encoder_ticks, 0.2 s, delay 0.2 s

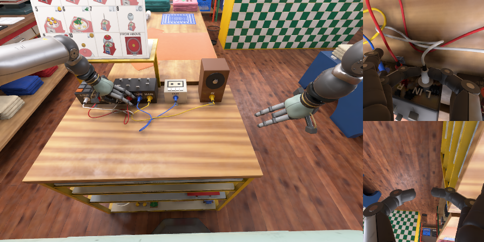R joints 135 70 -132 120 -76 -5 45, 503 -416 100, 31 -12 -94, 1 99 -12, 25, tips 0 -22 128, 23 102 129, 0 20 131, -23 102 129. L joints 103 39 -119 64 -59 31 24, 683 299 36, 12 -32 -94, 15 94 -31, 9, tips 0 16 129, 23 -77 145, 0 -11 131, -23 -78 145. Torso joints 619. Base. Camera 131 -2 541, 64 -1 -77, -2 -100 0
3581,2846,550,3410,1181,1987,2559,25,0,-22,128,23,102,129,0,20,131,-23,102,129,3217,2487,700,2772,1373,2405,2324,9,0,16,129,23,-77,145,0,-11,131,-23,-78,145,619,0,0,2048

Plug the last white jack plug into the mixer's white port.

3583,2849,550,3413,1179,1987,2559,25,0,-23,129,23,102,129,0,21,131,-23,102,129,3253,2543,709,2879,1360,2364,2357,24,0,24,129,23,-89,139,0,-20,131,-23,-89,139,619,0,0,2048
